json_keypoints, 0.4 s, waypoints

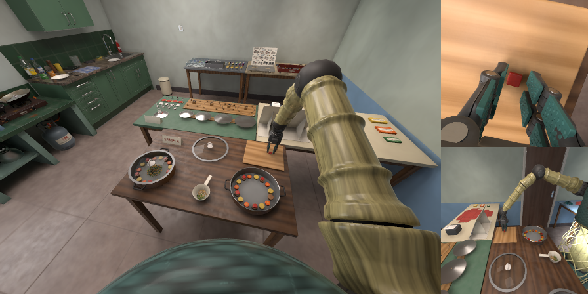R 870 -405 55, -1 0 -100, -42 -91 0, 29. Camera 132 -4 803, 72 -3 -69, -4 -100 0
{"arm": {"points": [871.1, -404.5, 175.1, 880.3, -382.3, 55.0, 859.8, -427.0, 55.3]}}

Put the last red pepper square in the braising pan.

{"arm": {"points": [871.6, -405.2, 155.1, 881.2, -383.1, 35.0, 860.6, -427.7, 35.2]}}
